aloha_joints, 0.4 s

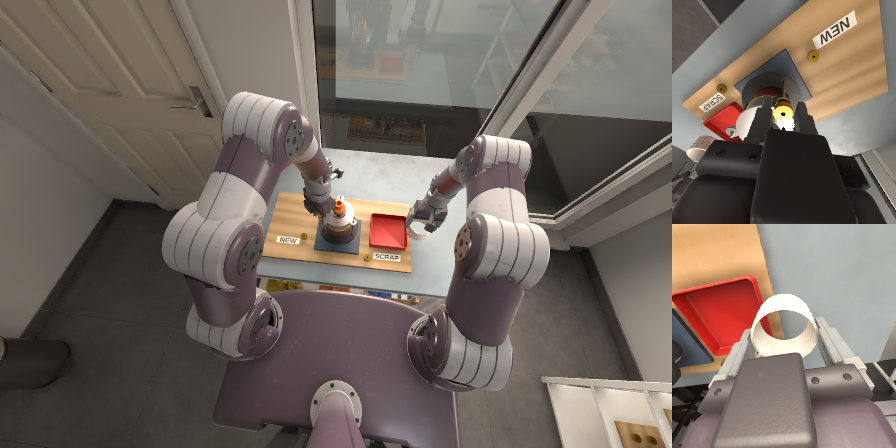R joints 7 48 28 80 0 24 -7, 483 -241 104, 0 0 -100, -1 -100 0, 84. L joints -13 24 35 95 0 25 150, 422 105 195, 1 0 -100, 68 73 0, 33. Torso joints 846. Base. Head 7 60. Camera 10 7 885, 49 6 -87, 12 -99 0
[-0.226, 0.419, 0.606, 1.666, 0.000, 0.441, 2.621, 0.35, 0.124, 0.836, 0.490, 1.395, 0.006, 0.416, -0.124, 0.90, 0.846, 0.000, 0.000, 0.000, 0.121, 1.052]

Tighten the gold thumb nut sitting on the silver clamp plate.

[-0.226, 0.420, 0.605, 1.665, 0.000, 0.444, 2.827, 0.00, 0.123, 0.834, 0.490, 1.396, 0.006, 0.417, -0.123, 0.79, 0.847, 0.000, 0.000, 0.000, 0.121, 1.052]
